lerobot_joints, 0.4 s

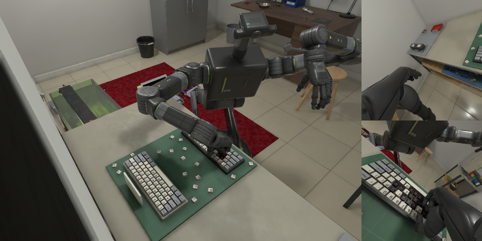R joints 113 48 -91 87 131 -89 -83, 507 -185 36, 0 0 -100, -56 83 0, 13, tips 18 27 108, 17 68 108, 6 43 75, -10 40 66, -21 39 60. L joints 145 47 -82 116 95 -98 70, 459 171 243, 0 0 -100, -100 0 0, 96, tips 15 12 123, 21 -106 124, 4 -106 125, -13 -107 122, -28 -104 102. Torso joints 118. Base. Camera 1112 -401 754, -75 9 -65, 13 99 -2
{"right_j1.pos": 113.0, "right_j2.pos": 47.5, "right_j3.pos": -91.0, "right_j4.pos": 87.4, "right_j5.pos": 131.3, "right_j6.pos": -89.3, "right_j7.pos": -82.9, "right_grip.pos": 14, "right_thumb_x.pos": 17.6, "right_thumb_y.pos": 27.2, "right_thumb_z.pos": 107.9, "right_index_x.pos": 17.1, "right_index_y.pos": 67.6, "right_index_z.pos": 108.0, "right_middle_x.pos": 5.8, "right_middle_y.pos": 43.1, "right_middle_z.pos": 74.5, "right_ring_x.pos": -10.2, "right_ring_y.pos": 40.5, "right_ring_z.pos": 65.8, "right_little_x.pos": -21.5, "right_little_y.pos": 39.0, "right_little_z.pos": 59.7, "left_j1.pos": 145.5, "left_j2.pos": 46.9, "left_j3.pos": -82.2, "left_j4.pos": 116.4, "left_j5.pos": 95.2, "left_j6.pos": -98.1, "left_j7.pos": 69.7, "left_grip.pos": 100, "left_thumb_x.pos": 15.1, "left_thumb_y.pos": 12.0, "left_thumb_z.pos": 123.1, "left_index_x.pos": 21.1, "left_index_y.pos": -105.7, "left_index_z.pos": 124.2, "left_middle_x.pos": 4.0, "left_middle_y.pos": -106.2, "left_middle_z.pos": 125.3, "left_ring_x.pos": -12.5, "left_ring_y.pos": -106.9, "left_ring_z.pos": 121.5, "left_little_x.pos": -28.1, "left_little_y.pos": -104.4, "left_little_z.pos": 102.2, "t1.pos": 118.0, "forward.pos": 0.0, "left.pos": 0.0, "turn_left.pos": 0.0}

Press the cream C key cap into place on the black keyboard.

{"right_j1.pos": 112.9, "right_j2.pos": 51.9, "right_j3.pos": -91.0, "right_j4.pos": 76.6, "right_j5.pos": 130.2, "right_j6.pos": -91.1, "right_j7.pos": -83.6, "right_grip.pos": 10, "right_thumb_x.pos": 17.6, "right_thumb_y.pos": 29.2, "right_thumb_z.pos": 106.9, "right_index_x.pos": 18.0, "right_index_y.pos": 63.6, "right_index_z.pos": 107.9, "right_middle_x.pos": 5.7, "right_middle_y.pos": 43.1, "right_middle_z.pos": 74.6, "right_ring_x.pos": -10.2, "right_ring_y.pos": 40.5, "right_ring_z.pos": 65.0, "right_little_x.pos": -21.2, "right_little_y.pos": 39.0, "right_little_z.pos": 59.8, "left_j1.pos": 145.4, "left_j2.pos": 47.0, "left_j3.pos": -82.2, "left_j4.pos": 116.5, "left_j5.pos": 95.1, "left_j6.pos": -98.1, "left_j7.pos": 69.7, "left_grip.pos": 100, "left_thumb_x.pos": 15.1, "left_thumb_y.pos": 12.0, "left_thumb_z.pos": 123.1, "left_index_x.pos": 21.1, "left_index_y.pos": -105.7, "left_index_z.pos": 124.2, "left_middle_x.pos": 4.0, "left_middle_y.pos": -106.2, "left_middle_z.pos": 125.3, "left_ring_x.pos": -12.5, "left_ring_y.pos": -106.9, "left_ring_z.pos": 121.5, "left_little_x.pos": -28.1, "left_little_y.pos": -104.4, "left_little_z.pos": 102.2, "t1.pos": 118.8, "forward.pos": -0.1, "left.pos": 0.2, "turn_left.pos": 0.0}
